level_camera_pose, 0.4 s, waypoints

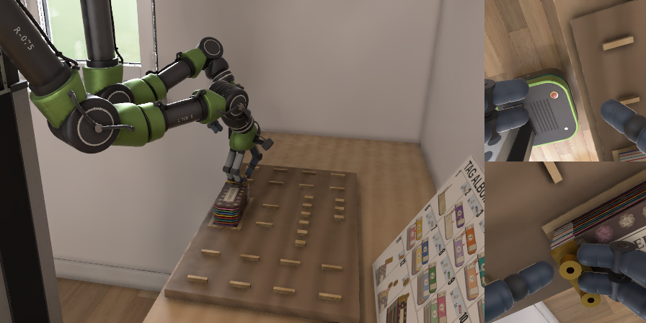R 10 501 1132, 0 100 0, -58 0 -81, 17, tips 0 -17 130, 12 17 132, -12 16 131. L -38 451 1357, 0 100 0, 84 0 -55, 53, tips 0 36 133, 12 -35 134, -12 -35 134. Base. Camera 583, 0 37 93, 100 -1 0
R503625533500600500442500419017t500500500i500500500m500500500 L491613589500600500584500445053t500500500i500500500m500500500 B500500500

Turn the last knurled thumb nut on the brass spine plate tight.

R502625533500600500503500400016t500500499i500499499
